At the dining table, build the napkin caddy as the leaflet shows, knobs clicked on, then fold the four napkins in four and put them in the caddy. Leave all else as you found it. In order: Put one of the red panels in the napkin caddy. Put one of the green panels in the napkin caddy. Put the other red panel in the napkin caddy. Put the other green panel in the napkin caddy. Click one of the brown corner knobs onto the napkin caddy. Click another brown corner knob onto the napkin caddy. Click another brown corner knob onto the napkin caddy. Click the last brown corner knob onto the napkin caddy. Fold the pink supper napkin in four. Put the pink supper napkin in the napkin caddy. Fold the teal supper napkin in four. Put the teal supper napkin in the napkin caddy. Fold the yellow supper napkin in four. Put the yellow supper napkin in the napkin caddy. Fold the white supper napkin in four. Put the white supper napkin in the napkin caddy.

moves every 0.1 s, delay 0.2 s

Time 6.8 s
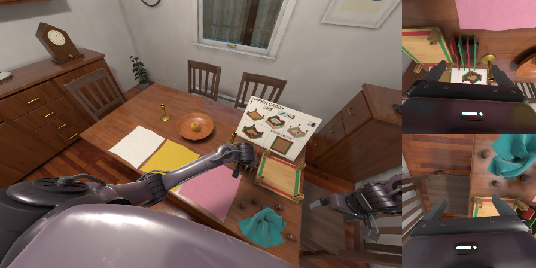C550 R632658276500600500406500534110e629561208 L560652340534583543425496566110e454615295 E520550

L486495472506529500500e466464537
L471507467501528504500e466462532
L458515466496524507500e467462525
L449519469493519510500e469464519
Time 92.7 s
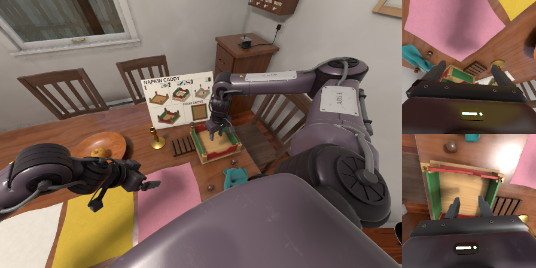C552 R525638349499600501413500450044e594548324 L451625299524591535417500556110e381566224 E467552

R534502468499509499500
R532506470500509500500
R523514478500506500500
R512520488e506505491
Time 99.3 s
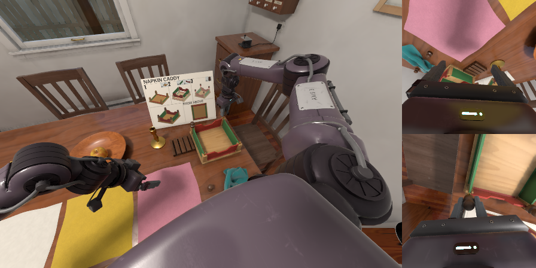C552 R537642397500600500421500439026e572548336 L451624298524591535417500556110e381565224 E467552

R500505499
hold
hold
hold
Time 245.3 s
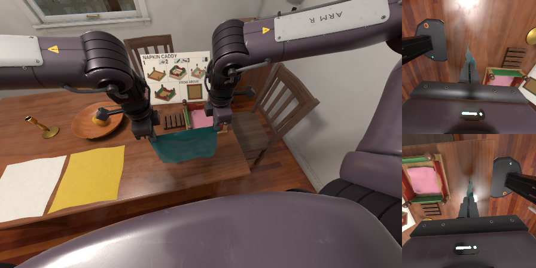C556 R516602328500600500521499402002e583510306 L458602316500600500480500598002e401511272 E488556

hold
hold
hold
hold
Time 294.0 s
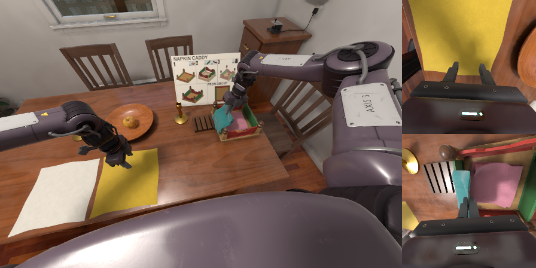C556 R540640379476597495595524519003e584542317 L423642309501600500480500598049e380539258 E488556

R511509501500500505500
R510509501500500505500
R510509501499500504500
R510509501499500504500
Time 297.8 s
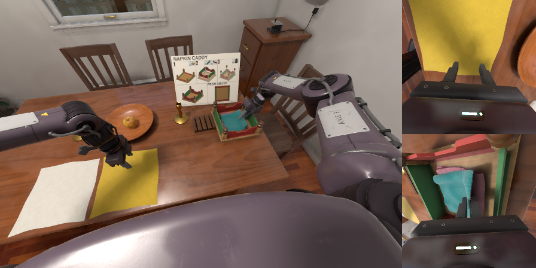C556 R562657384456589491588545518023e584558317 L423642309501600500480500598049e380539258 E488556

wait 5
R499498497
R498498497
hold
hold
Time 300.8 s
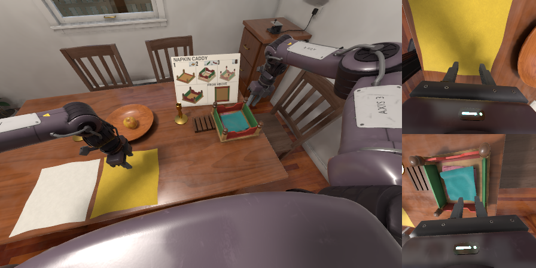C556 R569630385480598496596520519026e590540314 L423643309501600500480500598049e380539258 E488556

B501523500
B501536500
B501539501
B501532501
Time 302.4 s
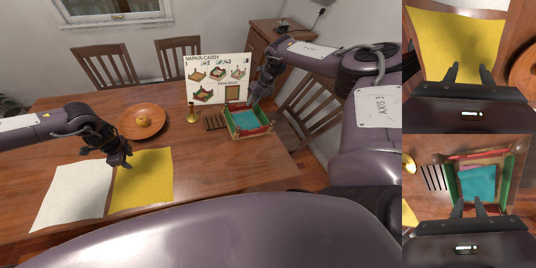C556 R569630385480598496596520519026e590540314 L423643309501600500480500598049e380539258 E488556

R484499477500507497500 L497500496
R478500468500510496510 L497501495e498505498
R474500464500511496500 L497501496e498506498
R473500463500512496504 L496501496
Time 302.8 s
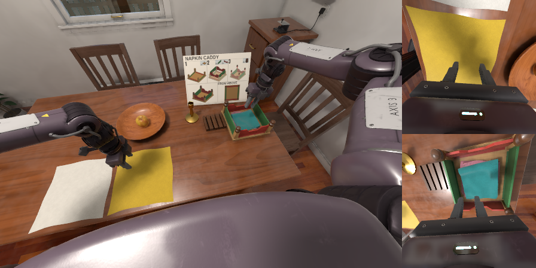C556 R564630378483599497598517511035e598539309 L422643308501600500480500598049e379540257 E488556

R473500462499512495500 L496501496
R472500462499512495504 L496501496
R472501461499513495500 L496501496
R472502462500513495505 L496501496500500501500
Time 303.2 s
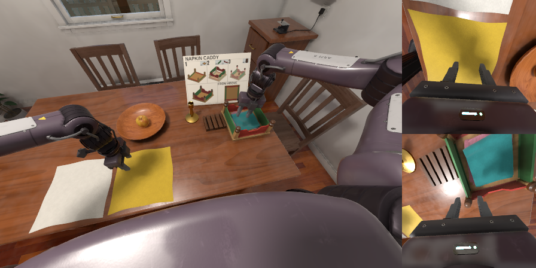C556 R552630362490600500599510494044e603540306 L420644307501600500480500598049e378541255 E488556

R470502464500513496500e487498509 L496501496
R468503466499513496500e479489513 L496501496
R466503469499514497500e476492515 L496502496
R465504472499515498500e477501515 L495502495
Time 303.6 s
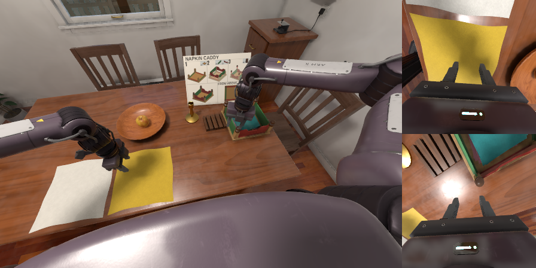C556 R539632346497600501596503474049e598538309 L419644306500600500480500598049e377542254 E488556

R464505475500515500500e474505515 L495502494
R464506478500516500500e472503515 L495502494
R462506480500516500500e465497515 L495502495e497507495
R461507481500516501500e463498514 L495502495e498509494
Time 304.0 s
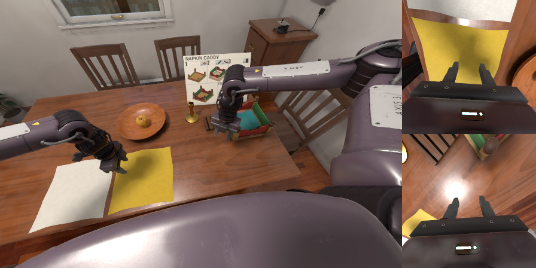C556 R523634335500600501588500453049e588538315 L417645304500600500480500598049e376542251 E488556

R461507481500516501500e463505512 L495502495
R461507481500516500500e462510511 L495502495
R461507482500516500500e461511509 L495503494
R461507482500516501500e461510506 L495502494
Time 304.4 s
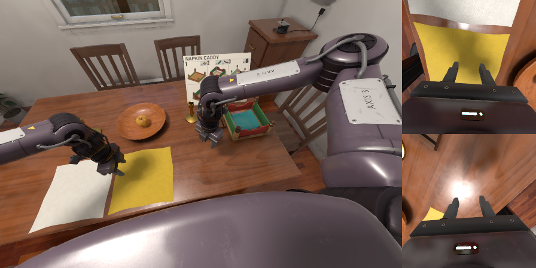C556 R506637326500600500574500433049e571540321 L414647302500600500480500598049e375545248 E488556

R461507481500516501500e458502503 L496502495
R461507481500516500500e457503501 L496502495
R461507482500516500500e457507498 L496503495
R461508482500516501500 L496503495
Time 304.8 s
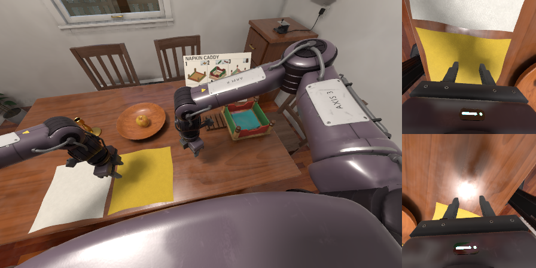C556 R488640319500600500555500417049e553542323 L412648300500600500480500598049e374545245 E488556

R462509483500516501500 L496503495
R464512483500515500500 L496503495
R467517484500512500500 L495506494
R471520487500509501500 L494508493e498507494
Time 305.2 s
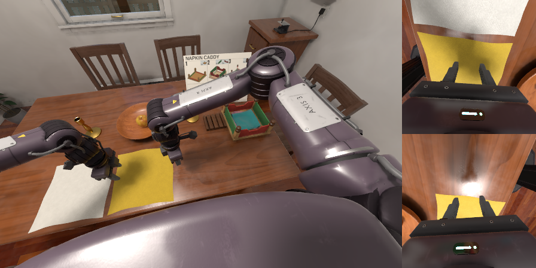C556 R471644311500600500533500406049e536548320 L410649298500600500480500598049e374546243 E488556

R479517491501506501500 L495507494e498508495
R488511495501504501500 L498504496
R496505497 L500501498
hold
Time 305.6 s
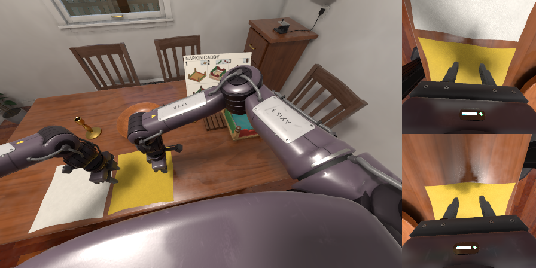C556 R459652306500600500521500402049e526554316 L407653296500600500480500598049e374549240 E488556

R502499500500500500500
hold
R501500499 L501500499
R501502499 L501502499
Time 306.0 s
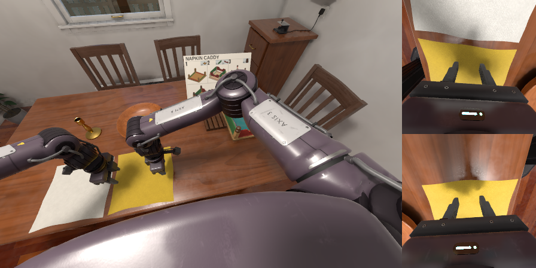C556 R458653306500600500520500402049e525555316 L407653296500600500480500598049e373549240 E488556

R501504499 L501504499
R501508499 L501508499
R501512499 L501512499
R501514499 L501513499
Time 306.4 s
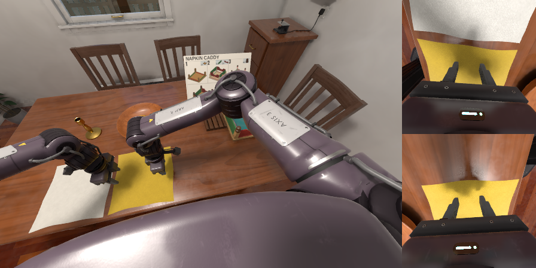C556 R458655306500600500520500402049e525556316 L407655296500600500480500598049e373550241 E488556

R502514499500500500500 L500514499
R502514498 L500514499
R501513499 L501513499
R501509499 L501509499
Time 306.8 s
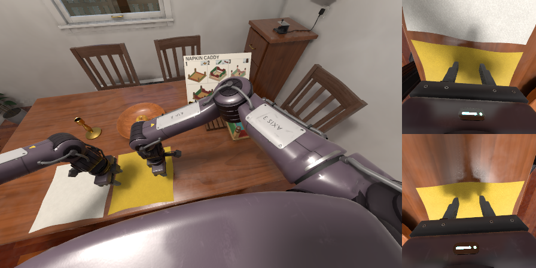C556 R458662306500600500520500402049e524560315 L407662296500600500480500598049e374552243 E488556

R501505499 L501505499
R501502499
L501500499
L501499499
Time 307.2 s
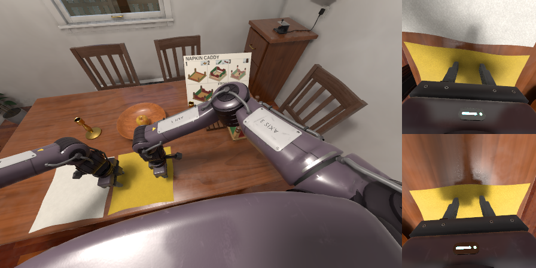C556 R458665306500600500520500402049e523562314 L407666296500600500480500598049e374553244 E488556

hold
R501499500
hold
L501500499
R501501499 L501501499
R501502499 L501501499
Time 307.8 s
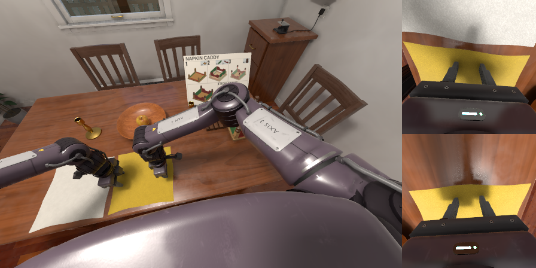C556 R458665306500600500520500402049e523562314 L407666295500600500480500598049e374553244 E488556

R501502499 L501502500
R502502499 L501502499
R502502499 L501501499
L501501499
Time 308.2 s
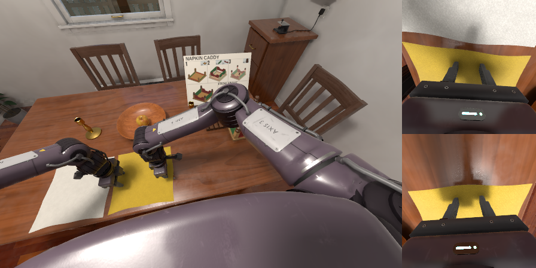C556 R458666306500600500520500402049e523563314 L407667296500600500480500598049e375553245 E488556

R501500500 L501502499
R501501500
hold
R501502500500500500496 L501502499500500500495
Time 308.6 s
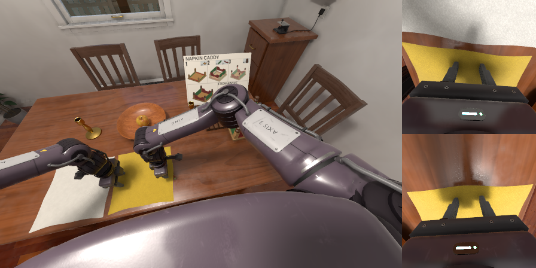C556 R458667306500600500520500402049e523563314 L407667296500600500480500598049e374553245 E488556

hold
R501501499
hold
hold
L501501499
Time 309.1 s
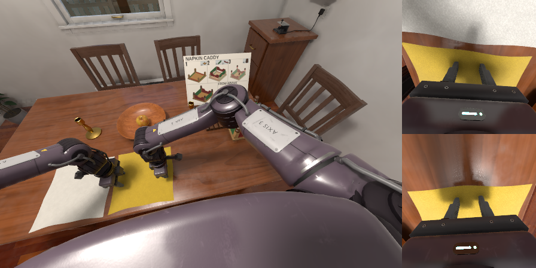C556 R458667306500600500520500402045e523563314 L407667296500600500480500598045e374553246 E488556

R501501500500500500494 L501501499500500500495
hold
hold
hold
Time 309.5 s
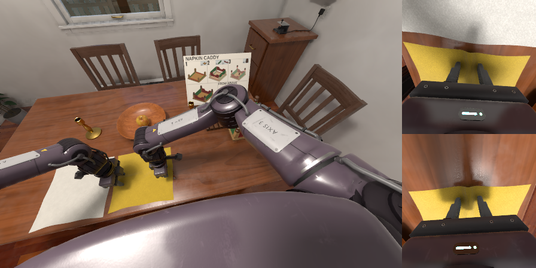C556 R458667306500600500520500402039e523563314 L407667296500600500480500598040e374553246 E488556

R501501500500500500495 L501502499500500500494
hold
L500501499
R501502499
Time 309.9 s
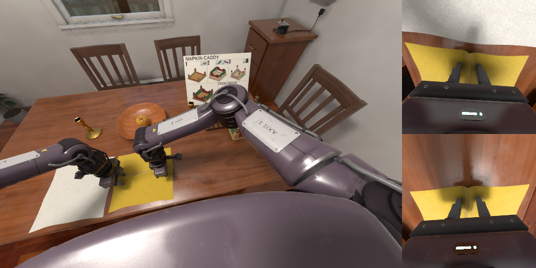C556 R458667306500600500520500402035e523563314 L407667296500600500480500598034e374553246 E488556

R501502499500500500495 L501502499500500500495
R501501499
hold
L500501499
R501501500500500500495 L500501499500500500495
hold
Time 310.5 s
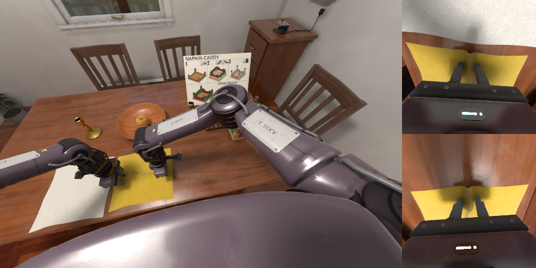C556 R458667306501600500520500402030e522563314 L407667296500600500480500598030e374553246 E488556

hold
hold
R501501499500500501495 L501502499500500500495
hold
hold
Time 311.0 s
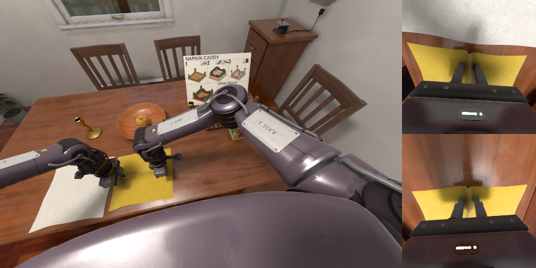C556 R458667306500600500520500402020e523563314 L407667296500600500480500598020e374553246 E488556

R501502499 L501501499
R501502499500500500495 L501501499500500500494
hold
R502501500
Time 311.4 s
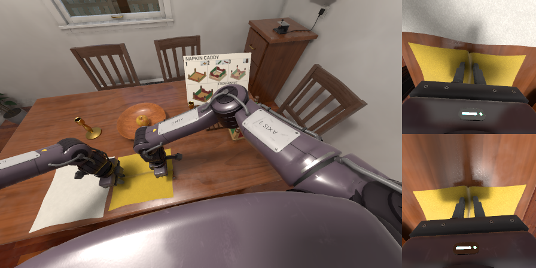C556 R458667306500600500520500402015e523563314 L407667296500600500480500598014e374553246 E488556

hold
R501501500500500500495 L501502499500500500495
hold
R501502499 L500501498
hold
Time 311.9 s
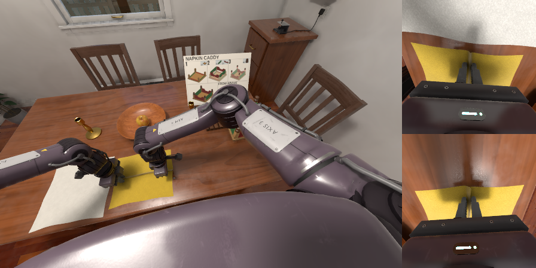C556 R458667306500600500520500402010e523563314 L407667296500600500480500598010e374554246 E488556

R501501499500500500497 L501501499500500500497
hold
L501502499500500500503
hold
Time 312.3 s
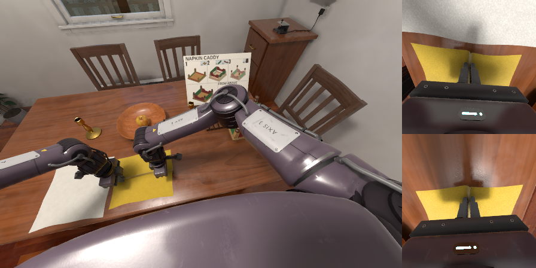C556 R458667306500600500520500402005e523563314 L407667296500600500480500598004e374553245 E488556

R501502500500500500495 L501501499500500500495
hold
hold
R502501500 L501502499
hold
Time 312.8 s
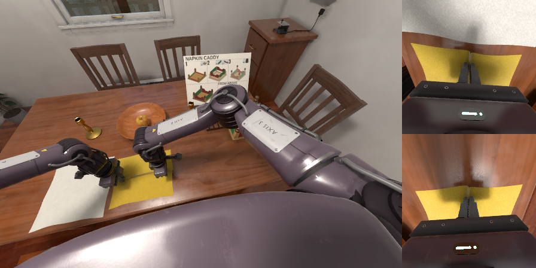C556 R458667306500600500520500402002e523563314 L407667296500600500480500598004e374554246 E488556

hold
L501501498
hold
R501502500
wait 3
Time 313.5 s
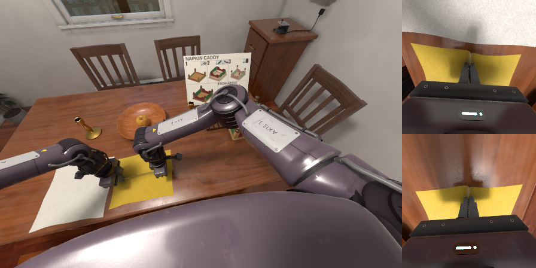C556 R458667306500600500520500402002e523563314 L407667296500600500480500598002e374554245 E488556

R501499500 L500499499
R502495500 L500496499
R502489499 L501489499
R502484499 L501483499
R501481499 L501481499
R501480499 L501480499
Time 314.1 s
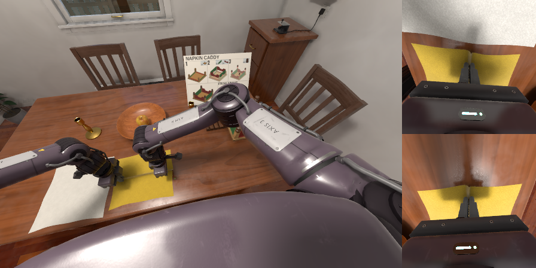C556 R459664305500600500520500402002e524561314 L407664295500600500480500598002e374552243 E488556

R501481499 L501480499
R501480500 L501480499
R502480499 L500480499
R502480499e500486501 L501480500
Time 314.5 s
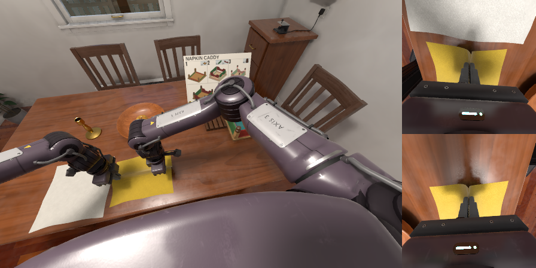C556 R458655306500600500520500402002e525556316 L407655295500600500480500598002e373550240 E488556

R501481499e498482500 L501481499
R501481499e498480500 L501480499
R502480499e500483500 L500480499e500495497
R502479500e501481500 L501480499
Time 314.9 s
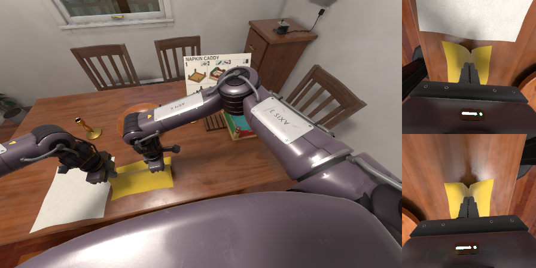C556 R458647306500600500520500402002e526549316 L407647295500600500480500598002e373549237 E488556

R505481500e501479499 L504481500
R509483499e506483501 L508483500
R516485501e513489504 L515485500
R523489502e518486505 L522488502
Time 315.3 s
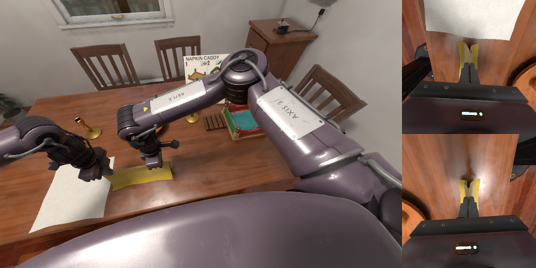C556 R459639306500600500520500402002e528541317 L408639296500600500480500598002e373546236 E488556

R527494502e519483504 L526493502
R529498502e522489505 L528497502
R529499502e522495505 L529499501
R529499502e524497505 L528499501
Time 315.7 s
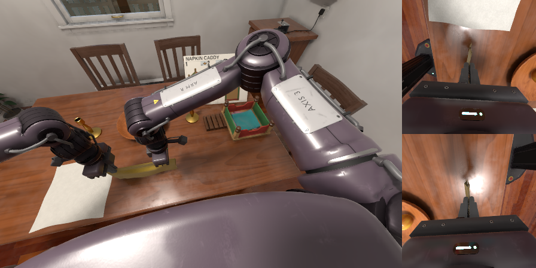C556 R469635307500600500520500402002e537535319 L417635297500600500480500598002e374544243 E488556

R529499502e523498504 L528499502
R529499502e525498504 L529500502e511493527
R529499502e525497502 L529500501e512489528
R529500502e525497501 L529499501e513492527
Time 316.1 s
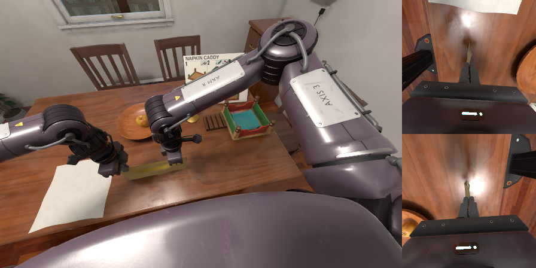C556 R481634308500600500520500402002e548533321 L429634298500600500480500598002e378542254 E488556

R529500502 L529499502e515496527
R529499501 L529499502e515498526
R529499501 L528499502e515499524
R529499502 L528499502e517499524
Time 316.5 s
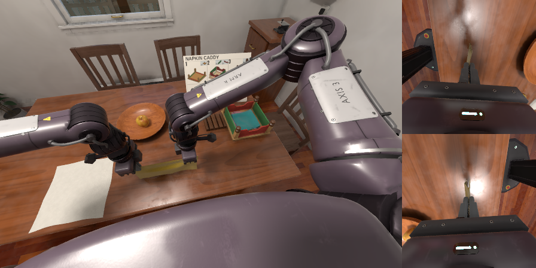C556 R493634309500600500520500402002e560532321 L442634299500600500480500598002e384539265 E488556

R527499502 L528500501e517498523
R525499502 L526500501e519495522
R519499501 L519499501e515492516
R512499500 L511499501e509492509
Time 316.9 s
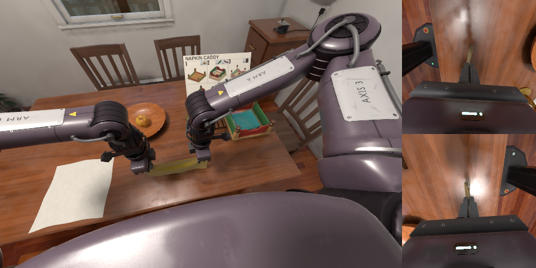C556 R505634310500600500520500402002e571531319 L453634299500600500480500598002e391538275 E488556

L505500499e504495504
R501500499
hold
hold
